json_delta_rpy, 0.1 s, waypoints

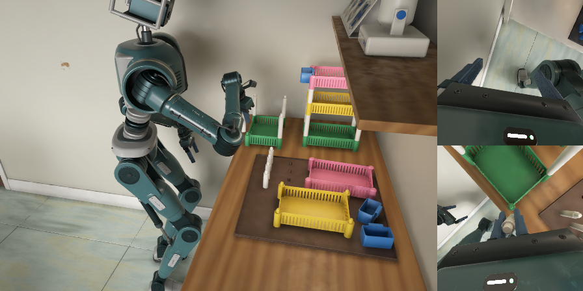R 400 -9 935, 29 27 -92, 69 -73 0, 18. L 167 331 560, 35 -11 -93, -17 -98 6, 110. Base. Camera 223 -1310 1554, 4 87 -50, 100 -6 -2

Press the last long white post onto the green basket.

{"right": {"position": {"x": 0.4, "y": -0.4, "z": 0.4}, "rotation": {"roll": 0.3, "pitch": 0.1, "yaw": -0.9}, "grip": 0.00}, "left": {"position": {"x": 0.0, "y": 0.1, "z": 0.0}, "rotation": {"roll": 0.1, "pitch": -0.2, "yaw": 0.0}}, "base": {"forward": -0.2, "left": 0.1, "turn_left": 0.0}}
